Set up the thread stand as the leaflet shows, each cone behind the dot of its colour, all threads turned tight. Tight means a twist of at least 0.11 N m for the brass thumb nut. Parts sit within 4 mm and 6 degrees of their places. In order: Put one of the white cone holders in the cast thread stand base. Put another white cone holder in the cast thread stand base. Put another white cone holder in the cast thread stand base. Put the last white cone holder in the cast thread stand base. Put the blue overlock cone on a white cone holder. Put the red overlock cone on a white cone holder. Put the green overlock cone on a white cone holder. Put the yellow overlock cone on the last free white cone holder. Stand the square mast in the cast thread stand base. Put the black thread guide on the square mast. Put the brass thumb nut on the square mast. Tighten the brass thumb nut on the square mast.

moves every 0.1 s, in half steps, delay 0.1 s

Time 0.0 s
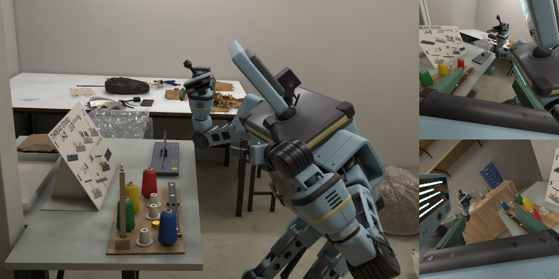C520 R492595644493513401410542512110e504662717 L533604532465523591593499536110e603648466

hold
R500496500 L500496500
R502486500e508484510 L502486500e496490502
R502472500e514468514 L502472500e496478504
R502460502500500502500e514456512 L502460500500500502500e496466506
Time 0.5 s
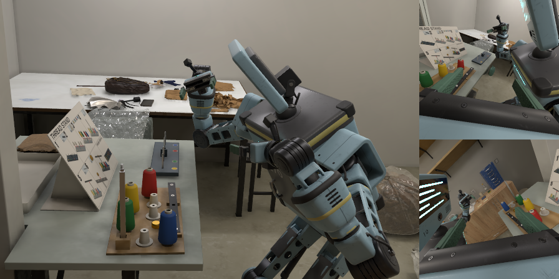C520 R492592644493513401410542512110e505660718 L534602532465523591593499536110e602648466

R502452502e512448512 L502450502e494458504
R502444500e510442514 L500444502e490454504
R502446500e510444512 L500448502498500500500e494452504
R502454502e510454506 L502454500e502454506
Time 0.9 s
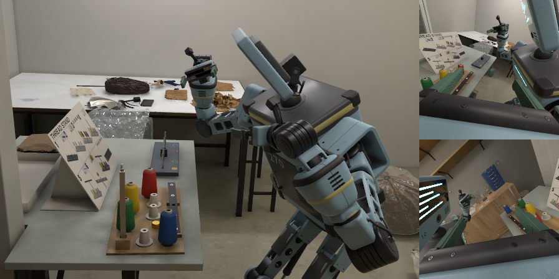C520 R493581644493513401410541512110e507648721 L534590532465523591593500536110e600639467

R502454502498500502500e510454504 L502454500500500502500e504454506
R502456500e510458504 L502456500e504458506
R502458500e510456504 L502458502e502460508
R502458502e510456502 L500458502e504456508
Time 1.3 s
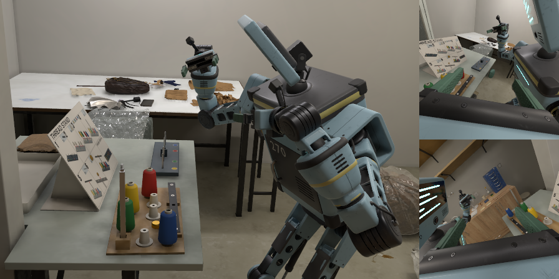C520 R493571644493512401409541512110e509638722 L535580532465523591593501536110e601629469

R500458502e512456502 L500458500e506454508
R500462500e514458502 L502462500e508458510
R500462500e516458504 L502462500e508458512
R500462500e518456504 L500462500e508456514
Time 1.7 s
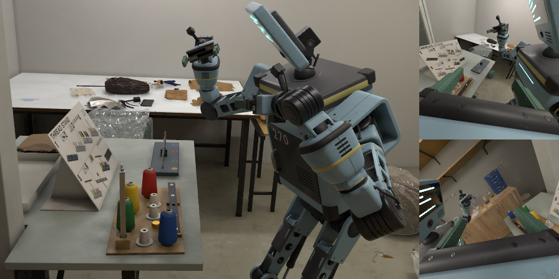C520 R493562644493512401409541512110e512628723 L535571533465522591593502536110e602619471

R498462500e520456506 L498464500e510456516
R496470500e524460506 L496472500e512460518
R492484498502500498500e526468506 L494484498500500498500e512470518
R490498496502500496500e518482508 L492500496500500496500
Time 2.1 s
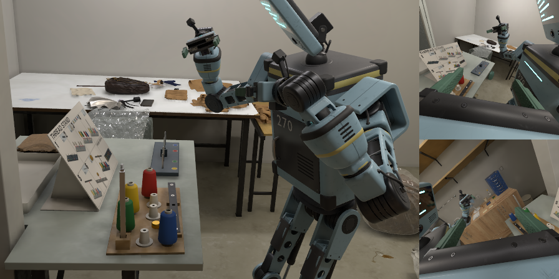C520 R493554644493512401409541512110e516619724 L535564532465522591593502536110e604610474

R492506496e508494508 L492508496
Re500500504
hold
hold
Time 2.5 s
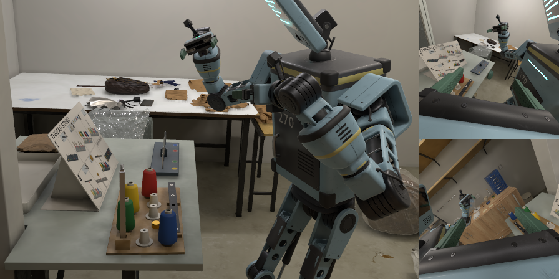C520 R491556643493513401410542512110e519617725 L533565532465523591593499536110e604609476

hold
B500498498
B500494493
B500489486
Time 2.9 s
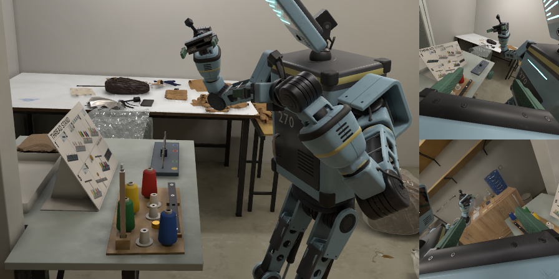C520 R492555644493513401410542513110e519616725 L533565532465523591593500536110e604609476

L500496506500500500500 B499484480
B499480474
B498475469
B498472465
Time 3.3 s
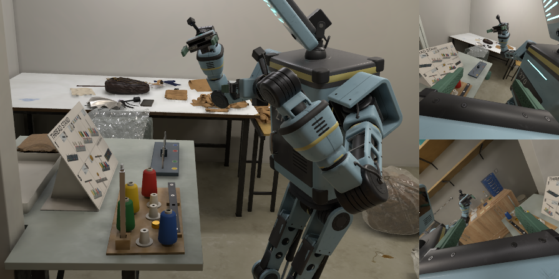C520 R491555658486513402411542518110e523616736 L525564544472523593596500529110e594609482

B498469461
B498466458
B497464456
B497464454
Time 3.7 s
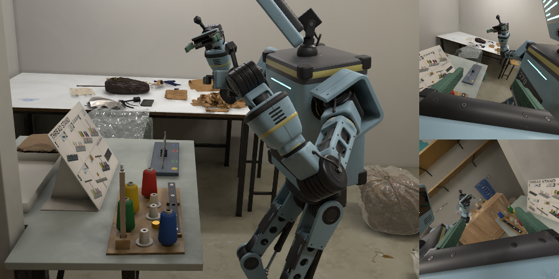C520 R493555684474513404414542529110e534616756 L513564567483523596598500517110e574609496

R502498502 B497464454
B498464455
B498466457
B498468459
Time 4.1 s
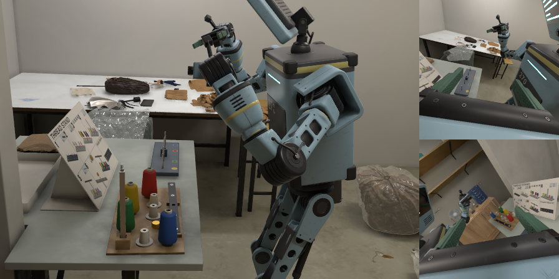C520 R499555714461513409419542541110e549616779 L502564594497523597600500503110e553608515

B498470462
B498474467
B498478472
B499482477
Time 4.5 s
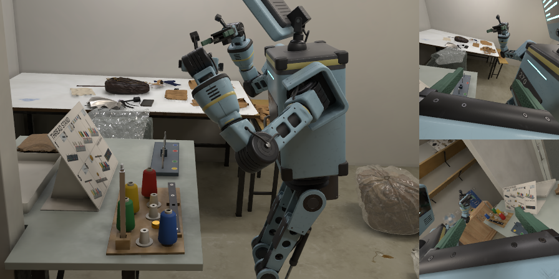C520 R507555736451513414424542549110e565616796 L497564617507523597600500492110e538608534

B500487483
B500492490
hold
hold
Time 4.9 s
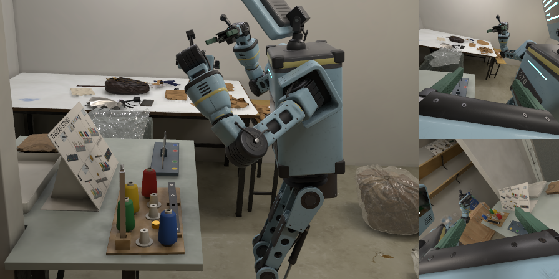C520 R511555745447513416426542553110e572616803 L495564626512523597599500488110e532608543

hold
hold
hold
hold
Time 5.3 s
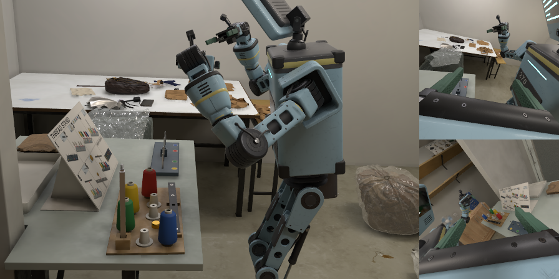C520 R511555744448513416426542553110e572616803 L495564625512523597599500488110e532608542

hold
hold
E502500
E518498
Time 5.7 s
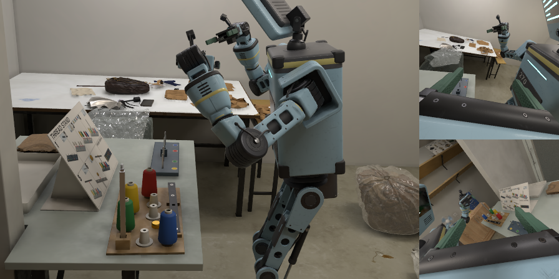C520 R511555744448513416426542553110e572616803 L495564626512523597599500488110e532608543

E546496
E580493
E609491
E624489
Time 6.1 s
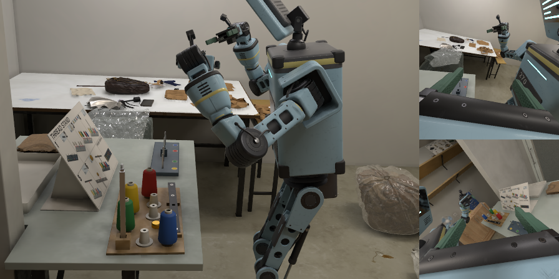C520 R511555744448513416426542553110e572616803 L495564626512523597599500488110e532608543

E622489
E603491
E570494
hold
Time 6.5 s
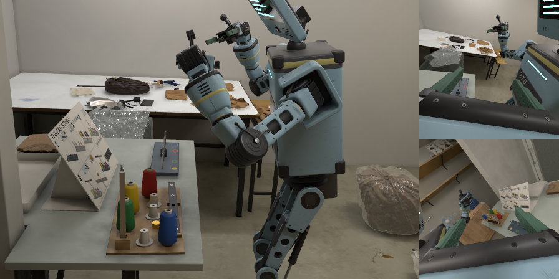C520 R511555744448513416426542553110e572616803 L495564626512523597599500488110e532608543

hold
hold
hold
hold
hold
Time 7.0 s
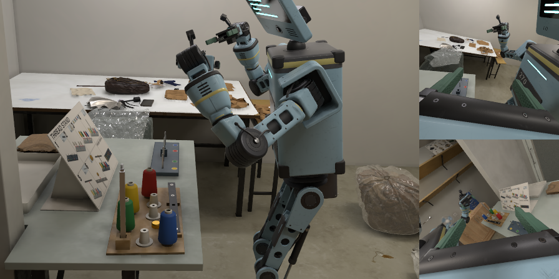C520 R511555744448513416426542553110e572616803 L495564626512523597599500488110e532608543

L499504497500498500460
L491528489496492501460
L482554477489484501460
L475578467485476501463
L469592458483470501500
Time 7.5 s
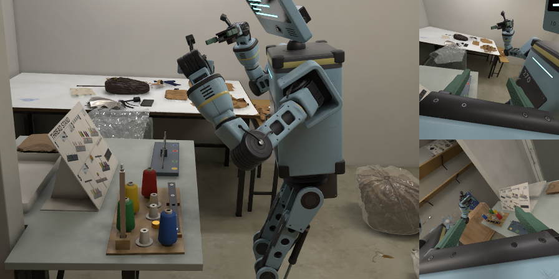C520 R511555744448513416426542553110e572616803 L493570623506527596600500494074e536610540

L468600456482468498500
L469600454482470498500
L469602454482470496500
L468600456482470496500
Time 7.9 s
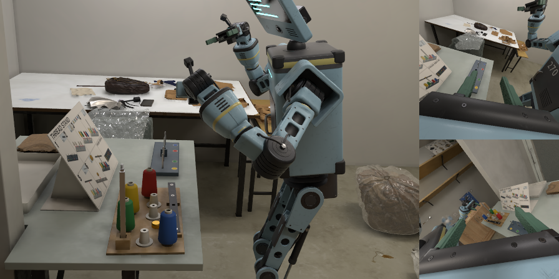C520 R511555744448513416426542553110e572616803 L487591614484539591599500517052e552610531

L469600454481470494500
L469600454481468494500
L469600452484468493500
L471600453484470493500
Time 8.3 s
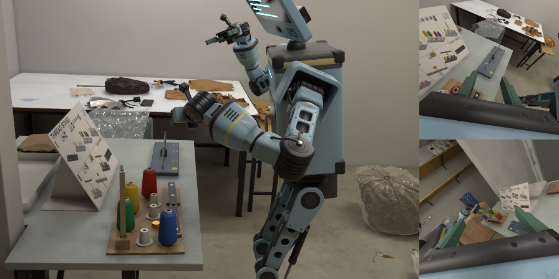C520 R511555744448513416426542553110e572616803 L480614604466551579592500539052e563607526

L471600453484470491500
L471600453484470491500
L471600453485468489500
L471600453485468487500
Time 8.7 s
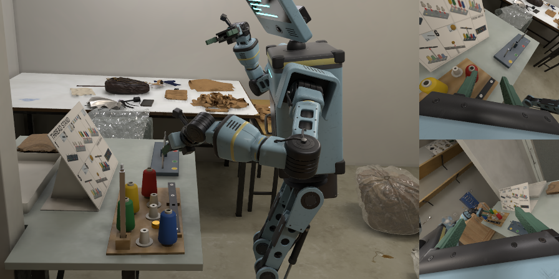C520 R511555744448513416426542553110e572616803 L473636593454562563581500559052e567606524

L474598451485470487500
L475594454487470487500
L480576464489474490500
L485554474492482493500
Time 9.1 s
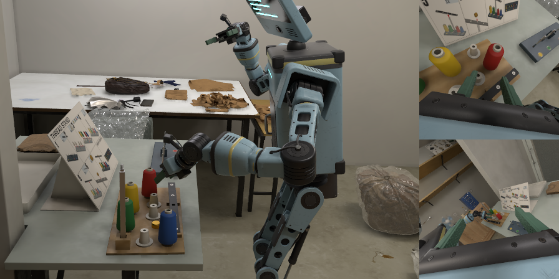C520 R511555744448513416426542553110e572616803 L467657583448573545565499576052e566613527

L492528485495490496500
L499510496499496497500
hold
hold
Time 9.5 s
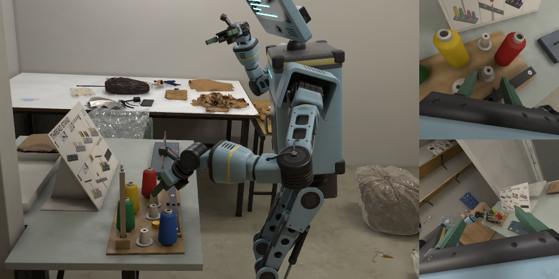C520 R511555744448513416426542553110e572616803 L465665579447576538558500582052e565616529

L490510505
L482524511
L477530513
L477530513497500501500
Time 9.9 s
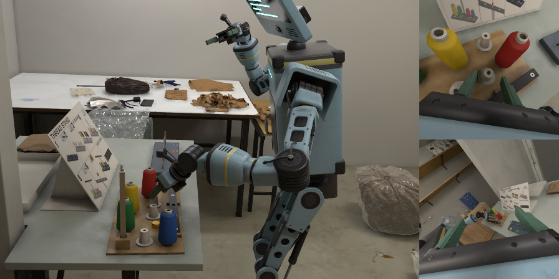C520 R511555744448513416426542553110e572616803 L463668581447576538558500582052e563619530

L479528512
L484522510
L492512506
hold
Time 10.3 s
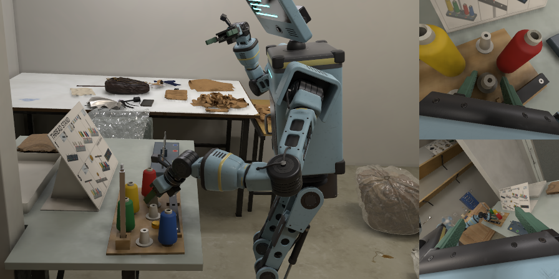C520 R511555744448513416426542553110e572616803 L459673583447576537558501582052e560625535

hold
L500500500500500500460
L500500500500500500460
L500500500500500500460
L500500500500500500468
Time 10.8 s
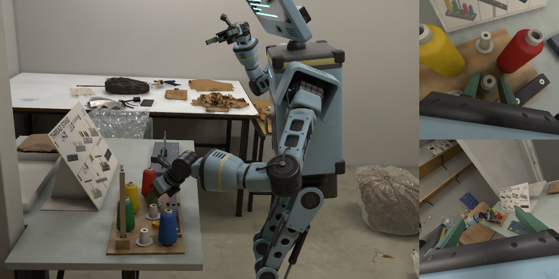C520 R511555744448513416426542553110e572616803 L459674583447576537558501582032e559626535

hold
hold
L500496500
L500480500
L499458497
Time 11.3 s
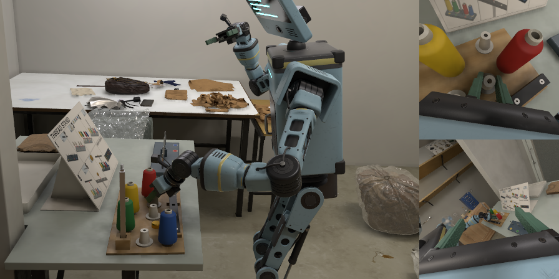C520 R511555744448513416426542553110e572616803 L459673583447576537558501582027e559626535

L498442499
L501432503
L502416507500502500500
L500400513
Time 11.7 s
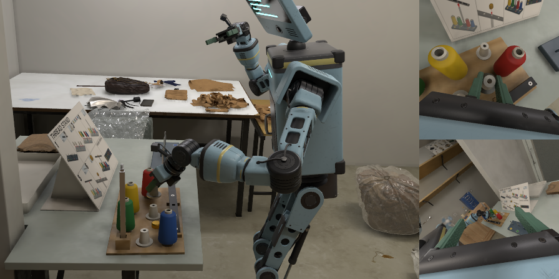C520 R511555744448513416426542553110e572616803 L459662583447576537558501582027e559621533

L503398524500504500500
L505406537
L505422548500504500500
L507444561
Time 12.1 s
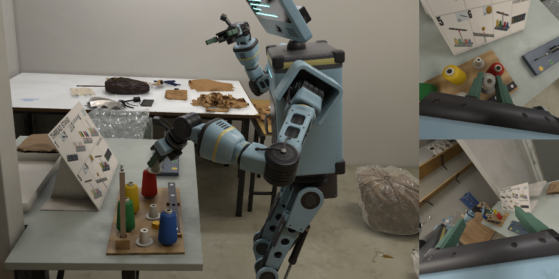C520 R511555744448513416426542553110e572616803 L459640588447576538559501580027e554615532

L509470576
L509488587500502500500
L508500597502504501500
L508506606502504501500
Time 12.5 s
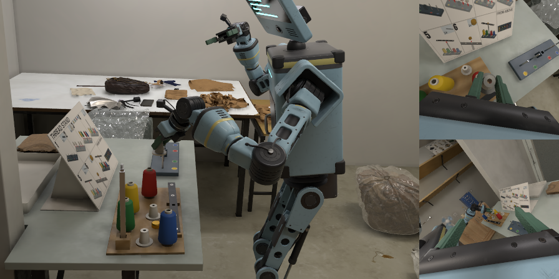C520 R511555744448513416426542553110e572616803 L461632604448576539561501579027e545618537

L507510607500504500500
L507510607
L505512607500502500500
L503514606500504500500
